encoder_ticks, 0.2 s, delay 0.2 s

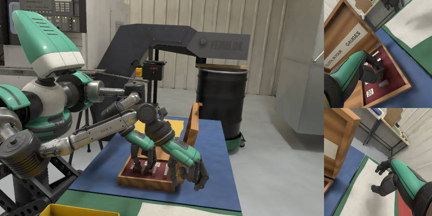R joints 94 34 -55 68 56 -76 21, 730 -224 961, 5 1 -100, 100 9 5, 43, tips 15 18 124, 24 76 125, 6 76 125, -10 40 66, -22 39 59. L joints 108 10 -90 95 53 -92 91, 550 -77 893, 6 2 -100, -99 -14 -6, 7, tips 15 -34 124, 23 -57 126, 7 -56 126, -10 -43 56, -22 -41 51. Torso joints 153. Base. Camera 843 -850 1344, -28 92 -27, 95 31 5
3118,2439,1418,2827,2685,1184,2291,43,15,18,124,24,76,125,6,76,125,-10,40,66,-22,39,59,3272,2164,1025,3126,2647,998,3087,7,15,-34,124,23,-57,126,7,-56,126,-10,-43,56,-22,-41,51,153,0,0,2048

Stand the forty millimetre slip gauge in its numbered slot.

3118,2439,1418,2827,2685,1184,2291,50,15,14,124,24,80,125,6,79,125,-10,40,66,-22,40,59,3272,2164,1025,3126,2647,998,3087,17,15,-31,124,23,-62,126,7,-63,126,-10,-41,60,-22,-41,53,153,0,0,2048
